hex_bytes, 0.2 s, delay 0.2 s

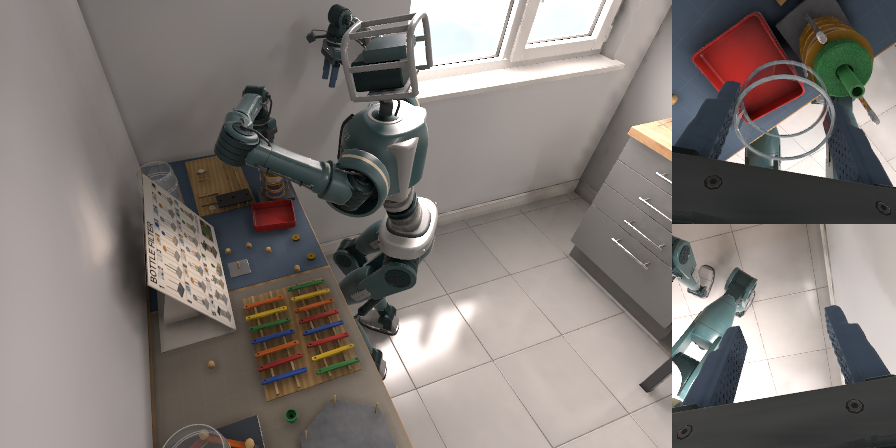R -15 639 1411, -16 98 -6, -35 0 94, 60. L -223 768 1117, 0 100 0, 54 0 84, 64. Base. Camera 979, 1 69 72, 100 -2 0

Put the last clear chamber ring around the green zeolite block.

80080080080080080074F7FF80D800800800800793800800800
